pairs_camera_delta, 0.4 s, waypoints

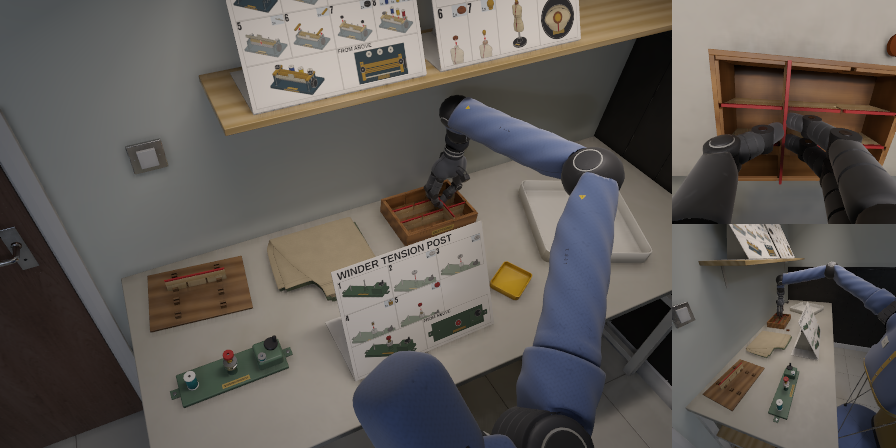R 338 -81 1641, -7 72 69, -91 24 -34, 0, tips 0 -11 175, 15 9 177, -15 9 178. Base. Camera 1184, 0 -70 -71

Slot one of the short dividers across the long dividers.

position x=+0 y=+8 z=+7 rotation rx=-0.1 ry=+0.0 rz=+0.0 thumb thumb_x=+0 thumb_y=+27 thumb_z=-16 index index_x=+0 index_y=-23 index_z=-12 middle middle_x=+0 middle_y=-25 middle_z=-13
